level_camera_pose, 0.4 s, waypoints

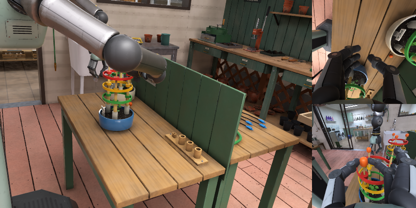R -134 292 1163, -69 7 72, 72 0 69, 16, tips 0 -18 144, 23 78 145, 0 15 146, -23 78 145. L -297 439 1461, -3 100 -1, 73 3 68, 17, tips 0 18 145, 23 -17 146, 0 -17 147, -23 -17 146. Base. Camera 1363, 4 38 93, 100 -10 0
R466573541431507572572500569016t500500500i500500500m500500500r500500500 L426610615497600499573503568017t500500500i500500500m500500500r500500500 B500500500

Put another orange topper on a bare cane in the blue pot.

R463572543430501571571499570001t500511496m500484493 L426610615497600499573503568018m500501500
